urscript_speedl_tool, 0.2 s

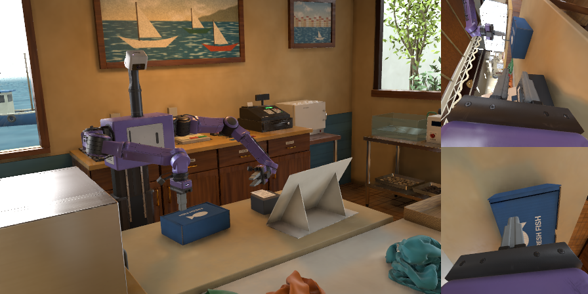R -188 586 1612, 0 100 0, -64 0 77, 0. L 138 610 2014, -54 13 -83, 11 99 8, 25. Base. Camera 726, -1 20 98, 100 5 0

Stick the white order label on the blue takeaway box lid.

speedl(in_tool([0.000, 0.000, 0.000, 0.00, 0.00, 0.00]), a=5) # right
rq_move(255) # right
speedl(in_tool([-0.073, 0.107, -0.066, 0.27, -0.85, -0.18]), a=5) # left
rq_move(187) # left
set_base([0.000, 0.000, 0.00])
